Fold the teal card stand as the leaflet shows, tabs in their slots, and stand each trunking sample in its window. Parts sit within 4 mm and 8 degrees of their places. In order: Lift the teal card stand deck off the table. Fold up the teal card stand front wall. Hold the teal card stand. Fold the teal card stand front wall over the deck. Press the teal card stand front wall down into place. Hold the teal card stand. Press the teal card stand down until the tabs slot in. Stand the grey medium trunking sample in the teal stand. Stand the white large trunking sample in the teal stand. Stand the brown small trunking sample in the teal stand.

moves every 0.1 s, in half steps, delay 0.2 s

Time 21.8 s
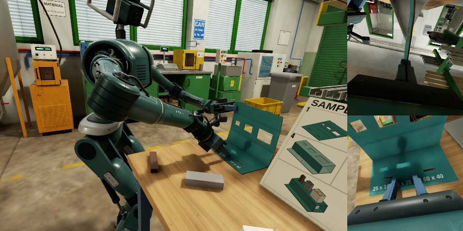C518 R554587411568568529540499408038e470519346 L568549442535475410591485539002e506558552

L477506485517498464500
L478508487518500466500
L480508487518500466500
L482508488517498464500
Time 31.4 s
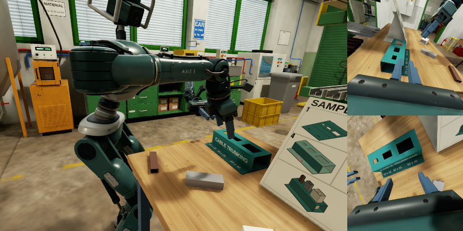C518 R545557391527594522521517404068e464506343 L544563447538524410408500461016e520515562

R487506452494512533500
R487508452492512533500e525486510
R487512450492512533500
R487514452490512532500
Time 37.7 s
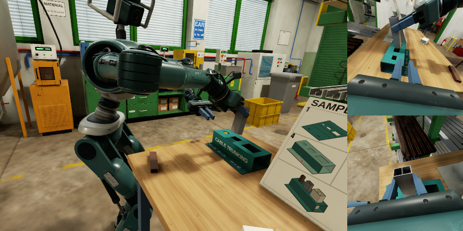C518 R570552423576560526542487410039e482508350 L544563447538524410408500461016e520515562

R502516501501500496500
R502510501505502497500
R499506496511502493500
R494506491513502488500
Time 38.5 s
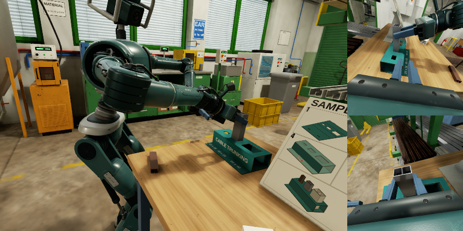C518 R568557420584543533539495408039e474517347 L544563447537524410408500461016e520515562

hold
hold
hold
R500526500
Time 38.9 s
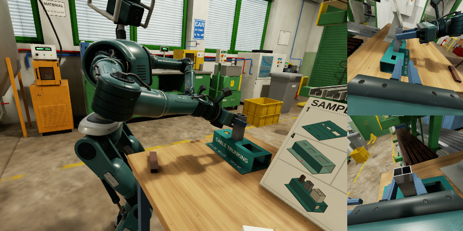C518 R567558419586538535539498408039e471519346 L544563447538524410408500461016e520515562

R499552498
R499554498 L500500500
R498544499500500500513e505514505
R498526501e502506501
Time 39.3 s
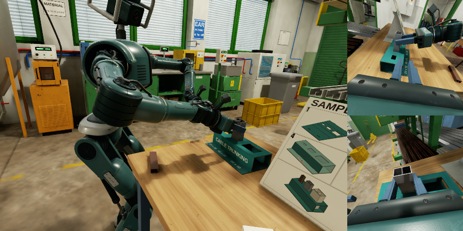C518 R567567419585538535539498408039e471524347 L544563446537524410408500461016e520515562

hold
R500502500
hold
hold
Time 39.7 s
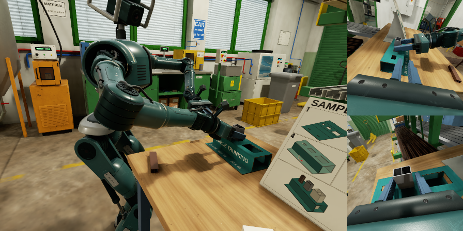C518 R567570419585538535539498408052e472525347 L544563447538524410408500461016e520515562

R467472486
R439444475
R446420477
R473410483497500503536
R491426473485498506500
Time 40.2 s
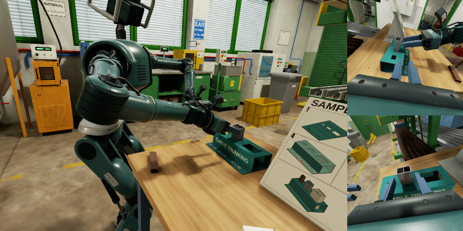C518 R558559415586538535539498408052e462518343 L543563446537524410408500461016e520515562

R495450458473498509500
R495472443468496513500
R495492435467494515500
R495500429467494515500
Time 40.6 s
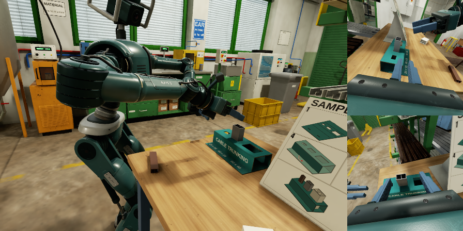C518 R556547406582549529540485410083e455511341 L544563447538524410408500461016e520515562

R495504429467492517500
R495506429467492517500
R495508429467490517500
R495510429468490519500
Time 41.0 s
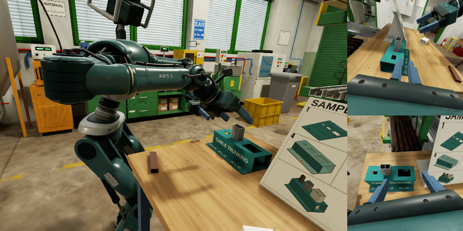C518 R555547390573565518548470418088e451510341 L544563447538524410408500461016e520515562

R495510429468490519500
R495510429468488521500
R495510427470488520500
R493510427470488520500
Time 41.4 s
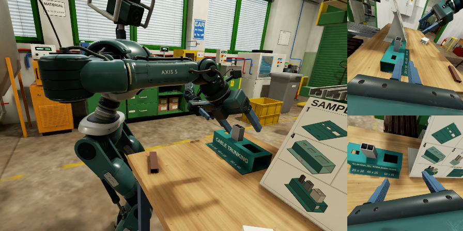C518 R553550374561579507560460431088e451509341 L544563447538524410408500461016e520515562

R493512429471486522500
R495512429473486524500
R495512427473486524500
R493512427475486523500e522490504 Le501500502
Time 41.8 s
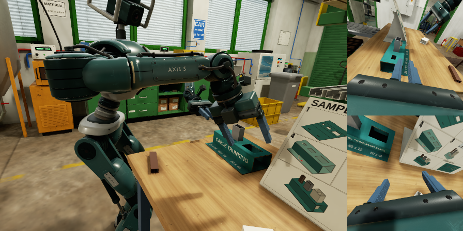C518 R552552358546589495573458446088e454509341 L544563447538524410408500461016e520515562

R493514427476486525500
R493514429476484527500
R493520429478484527500
R493520429480484526500
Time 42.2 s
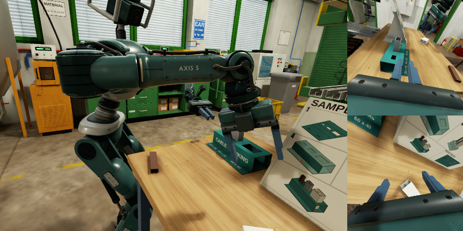C518 R550555342529594482586466463088e460507342 L544563447538524410408500461016e520515562

R493522429481484528500
R493528434481484530500
R492534440483484529500
R492544448483484529500e542500516
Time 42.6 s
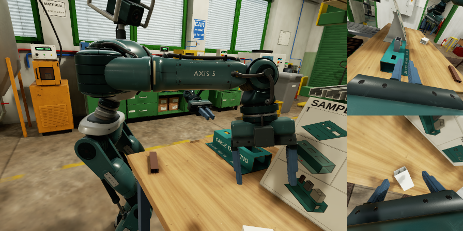C518 R548560327511595472596483478088e467507344 L544563447538524410408500461016e520515562

R495548460484486527500
R498530478490492517500
hold
hold
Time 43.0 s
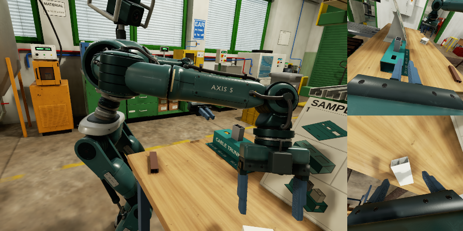C518 R547569318495593463599500488088e475508347 L544563447538524410408500461016e520515562

hold
R495526495
R487552489
R488558485
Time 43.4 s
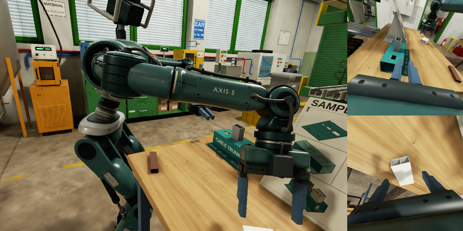C518 R546571318495593463599500488088e475509347 L544563447538524410408500461016e520515562

R494550487501500498500
R497544490
R497538490
R498524494
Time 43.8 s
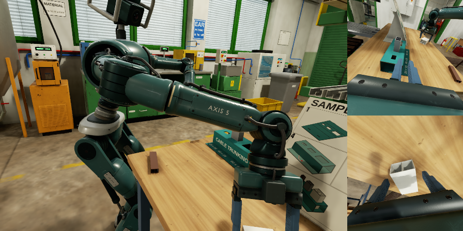C518 R544582315496593463599500488088e475512347 L544563447538524410408500461016e520515562

hold
hold
R500500500500500500460
R502502499500500500460
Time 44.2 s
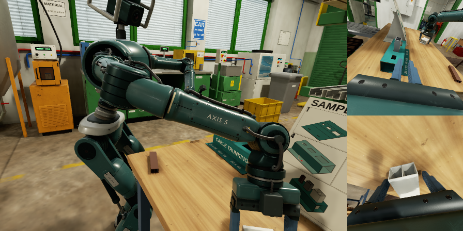C518 R544585314496593463599499488088e475514347 L544563447538524410408500461016e520515562

R502502499500500500460
R500500500500500500460
R498500501500500500460
R500500500500500500460
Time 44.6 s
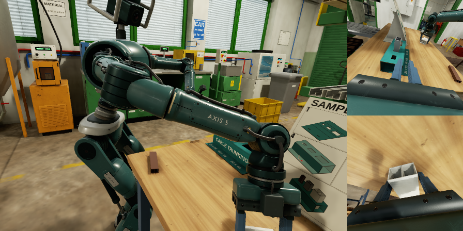C518 R544586314496593463599500488060e475514347 L544563447538524410408500461016e520515562

R500500500500500500490
R500500500500500500490
R500500500500500500490
hold
R500500500
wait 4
R500468500501502498500
R503434503502504493500
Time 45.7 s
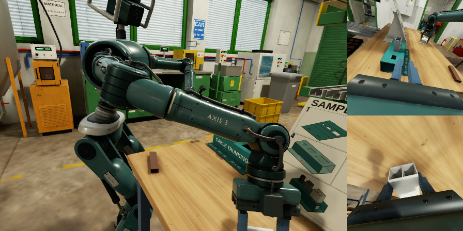C518 R544586314496593463599500488059e475514347 L544563447538524410408500461016e520515562

R507416511508510485500e475472490 Le500500500
R509412518513518480500e470474489
R512416530517522477500e473480491
R518420543517522477500e478484494
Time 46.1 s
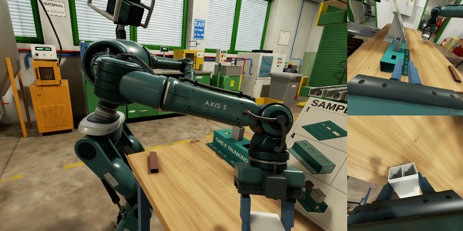C518 R545572316502594467598492482059e470509345 L544563447537524410408500461016e520515562

R521426554519522476500e486488495
R523432564519522476500e489488497
R523442570519522478500e491490498
R525450576521520480500e500492500
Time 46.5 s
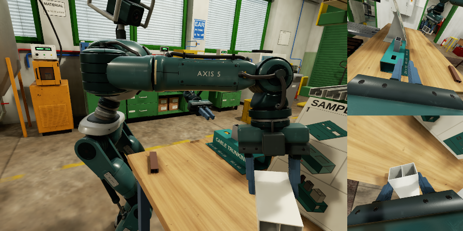C518 R549555326515596478590477464059e466506344 L544563447537524410408500461016e520515562

R528456580524520481500e502494501
R529460583524522481500e507494502
R529466585524522483500e505494503
R528470588524520483500e509494504
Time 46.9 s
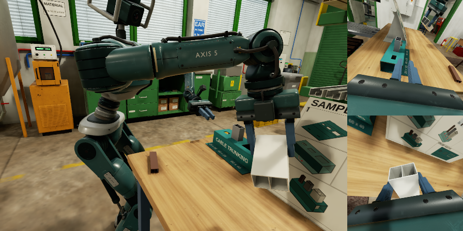C518 R555544343528595490579471445059e466504344 L544563447538524410408500461016e520515562

R530472587526520483500e509496504
R530476589527520485500
R530480589527520486500
R531482591529520486500
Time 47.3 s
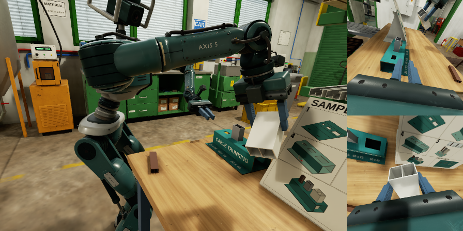C518 R562537362541591502564473428059e469503345 L544563447538524410408500461016e520515562

R531486591529520486500
R533490591530518488500
R536500588530518490500e526498512
R537512583532518489500
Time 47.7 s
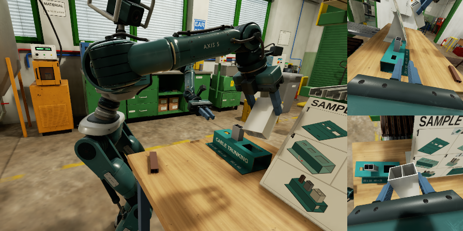C518 R569534382552584514550484415059e474503347 L544563447538524410408500461016e520515562

R538532571532516489500
R535546555531514492500
R522532529519510495500
R506510509
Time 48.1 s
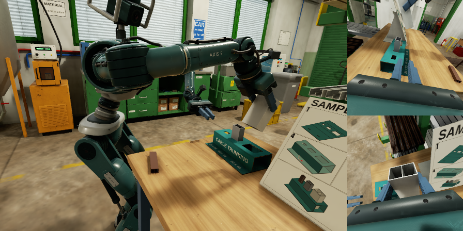C518 R578539399561575526538502408059e480506349 L544563447538524410408500461016e520515562

hold
R499500498
hold
hold
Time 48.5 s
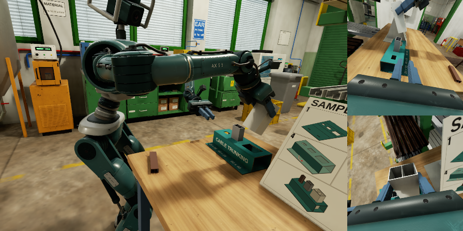C518 R580541402563572529535506407059e480507350 L544563447537524410408500461016e520515562

R496522493507500488500
R493544488512502476500
R490552484515502471500
R490546486515502471500
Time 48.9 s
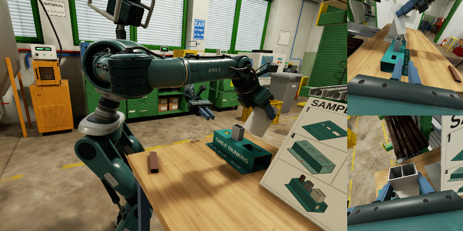C518 R579546401569565531536507407059e475510347 L544563447538524410408500461016e520515562

R494538491511500478500
R499528496507500488500
R503518497503500495500
R505512497499500498500
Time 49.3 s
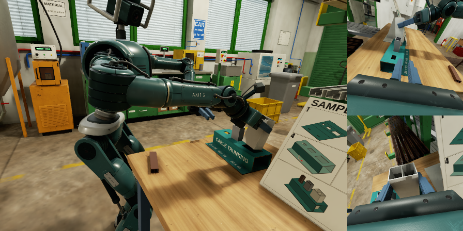C518 R578555399579550536537509407059e469515345 L544563447537524410408500461016e520515562

R502508499498500494500
R498506501497500490500
R494506500498500486500
R490506501498500486500
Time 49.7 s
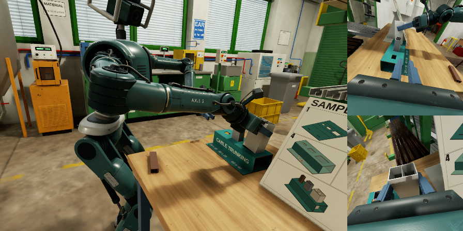C518 R578557399581546536538506407059e469516345 L544563447538524410408500461016e520515562

R488508501498500486500
R490508503498500486500
R494504502499500490500
R498500501
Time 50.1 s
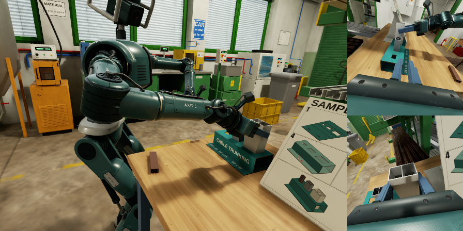C518 R576559399585539535538501407059e465521344 L544563447537524410408500461016e520515562

hold
hold
R500526500
R499550498
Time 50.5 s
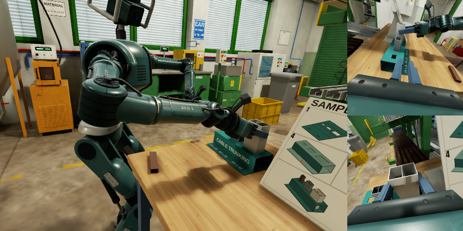C518 R575559399586537535538500408059e464522344 L544563447538524410408500461016e520515562

R499554498
R498544501500500500513
R498526501
hold
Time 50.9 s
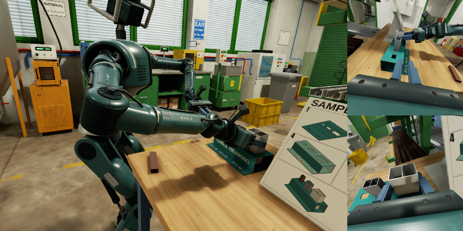C518 R575569399586537536538500408065e465528345 L544563447538524410408500461016e520515562

hold
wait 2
R467474486 L503478541
R439444475 L505458579
R447418479 L504446594
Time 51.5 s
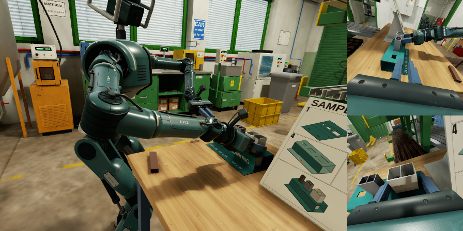C518 R574570399586537536538500408072e462527344 L543563447537524410408499462016e519514566

R470410489503500503481 L508446591
R480430493511500510500 L513446586
R476452496519500516500 L512444584
R469472494525500522500 L514440583
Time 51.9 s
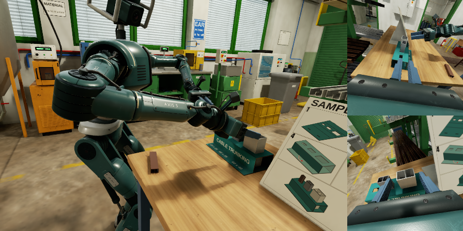C518 R565552395585538536538502407067e452515341 L545551468538524410408499461016e505510586

R465488493530500525500 L516438583
R461498492530500525500 L519436580
R459500492528502526500 L521434577
R459502492528502528500 L521430577
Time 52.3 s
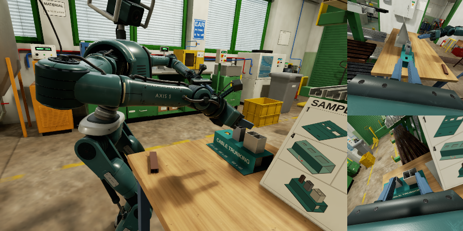C518 R556547393578545544534529411053e445512340 L549536488538524410408500461016e488512599

R458504491526502528500 L523428577
R458506491524504529500 L524430574
R458506491524504529500 L524432574
R460508490525504531500 L525442576
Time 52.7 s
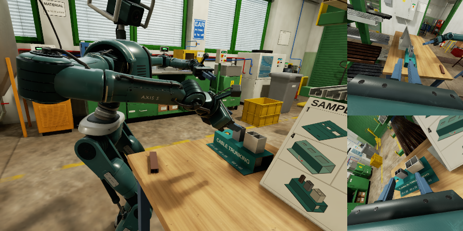C518 R548548391570550551525550417053e438509340 L553522503537524410408500461016e477511604

R460508490523504531500 L525456576
R460510490521506532500e476506502 L517476549e493498504
R458510491521506532500 L506492515e496492501
R458508489521506532500e480502501
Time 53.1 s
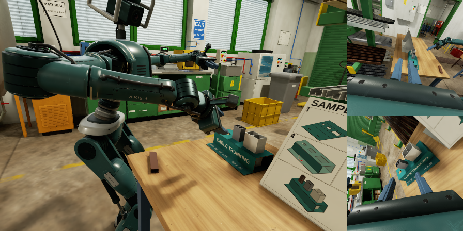C518 R539550389560555558508568427053e433508341 L558511520538524410408500461016e474510606

R458510489519506532500e482504503
R460512490517506533500 L500502500
R460510490517506533500
R458510491515506533500
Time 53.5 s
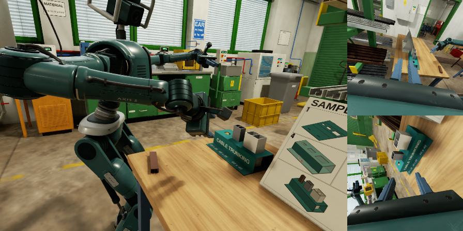C518 R529552387550559564486578439053e428509342 L558511520537524410408500461016e474509606

R458510491516508535500
R460512490514508536500
R460512488511508534500
R460514488511508534500
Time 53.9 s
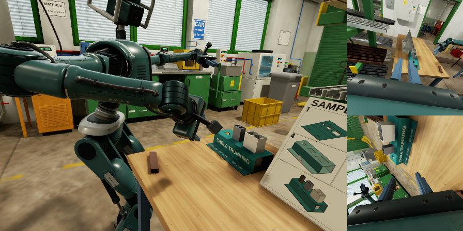C518 R520554384538562568462578451053e425507342 L558511520537524410408500461016e473509606

R460514488512508536500
R460514490510508537500
R460514490509508535500
R460516490507508535500
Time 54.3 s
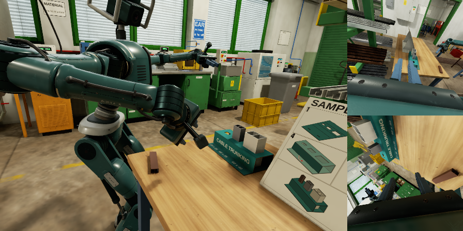C518 R511557382526564572439568461053e424506343 L558511520537524410408500461016e473509606

R460516490506508538500
R462518489505508536500
R464520489505510536500
R464522489504510536500
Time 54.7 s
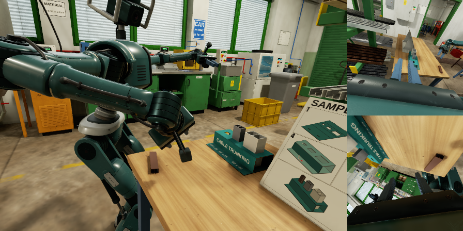C518 R502560380513566574420551469053e423504343 L558511520537524410408500461016e473509606

R464524489502508537500
R466528490500508537500e512504497
R471532493500508537500e517508495
R478534496500508537500e521508494
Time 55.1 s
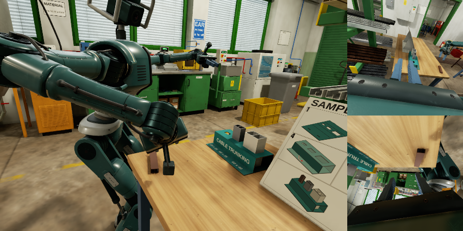C518 R494566377500565576407527477053e424504343 L558511520537524410408500461016e473509606

R482536496497508536500
R491524498498506523500
R498508499
hold
